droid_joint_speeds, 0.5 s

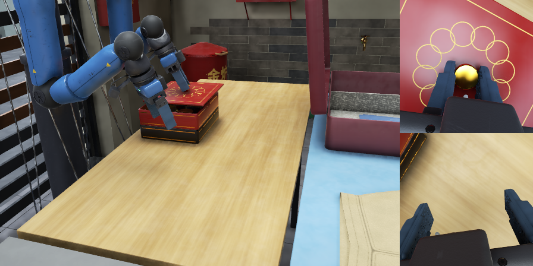R joints 3 -9 133 17 -110 -43, 393 -174 145, 23 26 -94, 73 -68 -1, 94. L joints -38 -14 138 -22 -107 46, 354 102 159, 42 13 -90, 30 -95 0, 29. Torso joints 711. Base. Camera 835 -1091 526, -31 86 -39, 94 33 -4

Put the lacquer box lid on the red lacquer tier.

[0.00, 0.00, 0.01, 0.00, 0.00, 0.00, 0.00, -0.12, -0.08, 0.05, -0.04, -0.01, 0.11, 0.81, 0.000, 0.000, 0.000, 0.000]
